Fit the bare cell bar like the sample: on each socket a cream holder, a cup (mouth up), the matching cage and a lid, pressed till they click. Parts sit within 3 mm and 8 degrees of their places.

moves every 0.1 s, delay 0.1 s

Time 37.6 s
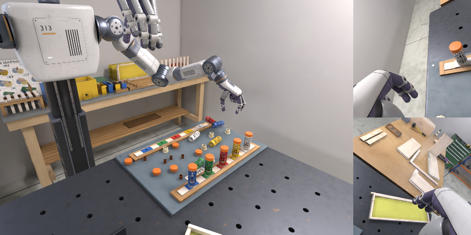C526 R478507365500600500565500424096t515488623i521606624m504606625r487607622l472604602e381476365 L560594473500600500406500533044t515483624i524424626m506423625r490460566l479461560e476569532

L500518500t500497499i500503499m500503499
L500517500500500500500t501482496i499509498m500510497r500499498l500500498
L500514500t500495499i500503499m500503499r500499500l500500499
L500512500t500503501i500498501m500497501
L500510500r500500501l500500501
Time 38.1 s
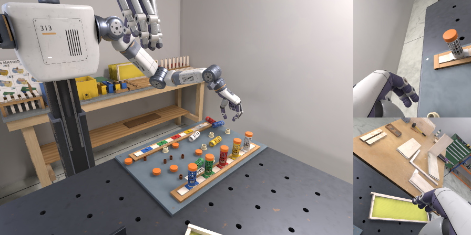C526 R478507365500600500565500424096t515488623i521606624m504606625r487607622l472604602e381476365 L560603473500600500406500533023t516471622i523433624m506432623r490460565l478461559e474571531

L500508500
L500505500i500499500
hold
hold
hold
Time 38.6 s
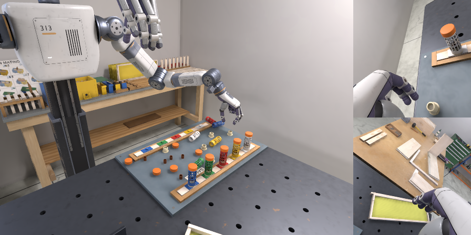C526 R478507365500600500565500424096t515488623i521606624m504606625r487607622l472604602e381476365 L560607473500600500406500533036t515479624i524428626m506427625r490459566l478461560e473572531

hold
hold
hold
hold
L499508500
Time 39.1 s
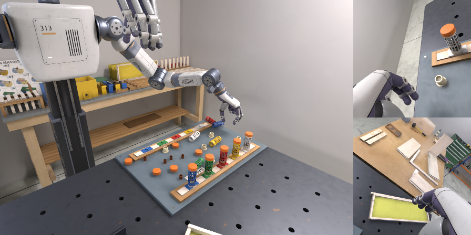C526 R478507365500600500565500424096t515488623i521606624m504606625r487607622l472604602e381476365 L560607473500600500406500533036t515479624i524428625m506427625r490459566l478461560e473572531

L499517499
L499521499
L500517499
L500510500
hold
